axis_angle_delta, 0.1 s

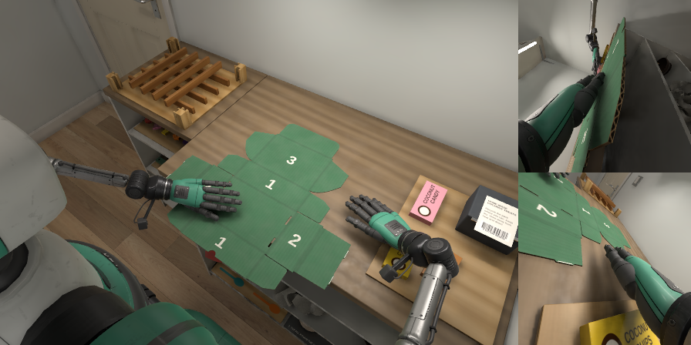R 572 -298 839, 14 23 -96, 44 86 27, 29, tips 55 104 74, 27 143 97, 5 153 102, -18 145 97, -39 121 88. L 421 108 834, 60 -26 -76, -14 89 -42, 29, tips 55 -104 74, 26 -143 97, 5 -153 102, -18 -145 98, -39 -121 88. Base. Camera 104 -331 1610, 48 40 -78, 60 -80 -5

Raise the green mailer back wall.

right position: 0.2 0.6 -0.6; rotation: 0.78 -0.62 0.00 1.1; gripper: 2.9; thumb: 0.0 0.0 0.0; index: 0.0 0.0 0.0; middle: 0.0 0.0 0.0; ring: 0.0 0.0 0.0; little: -0.1 0.2 -0.3
left position: -0.1 0.0 -0.7; rotation: -0.56 0.11 0.82 0.1; gripper: 2.9; thumb: 0.0 0.0 0.0; middle: 0.0 0.0 0.0; ring: 0.0 0.0 0.0; little: -0.1 -0.2 -0.3
base: 0.0 0.0 0.0
